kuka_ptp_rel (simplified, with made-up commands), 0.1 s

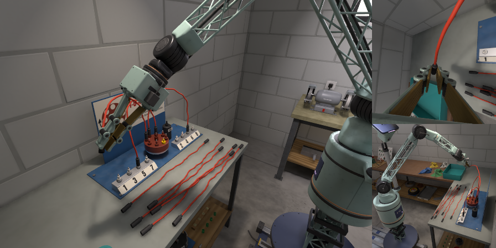R joints -41 40 92 70 23 -11, 737 767 327, 22 67 -71, -6 -72 -70, 15. Torso joints 143. Base. Camera 249 1042 661, 51 -73 -47, -81 -58 2

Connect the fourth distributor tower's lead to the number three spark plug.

PTP_REL {A1 -0.19, A2 -0.81, A3 1.02, A4 2.39, A5 -3.91, A6 -6.38}
GRIP(0.0)
